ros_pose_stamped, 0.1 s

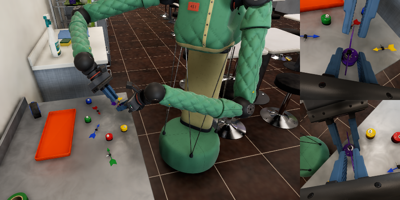R 688 -189 116, -9 65 -75, 99 14 0, 13. L 679 -158 73, 12 -81 -58, -99 -15 0, 29. Camera 1257 354 639, -70 -43 -57, -52 85 0
right_pose: {position: {x: 0.6881, y: -0.1886, z: 0.1156}, orientation: {x: -0.616, y: -0.705, z: -0.229, w: 0.266}}
right_gripper: {position: 0.0134}
left_pose: {position: {x: 0.6793, y: -0.1582, z: 0.0726}, orientation: {x: 0.673, y: -0.579, z: 0.349, w: 0.299}}
left_gripper: {position: 0.0293}

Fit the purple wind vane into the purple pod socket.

right_pose: {position: {x: 0.6900, y: -0.2058, z: 0.1436}, orientation: {x: -0.615, y: -0.706, z: -0.228, w: 0.266}}
left_pose: {position: {x: 0.6790, y: -0.1586, z: 0.0719}, orientation: {x: 0.675, y: -0.577, z: 0.350, w: 0.298}}
left_gripper: {position: 0.0008}
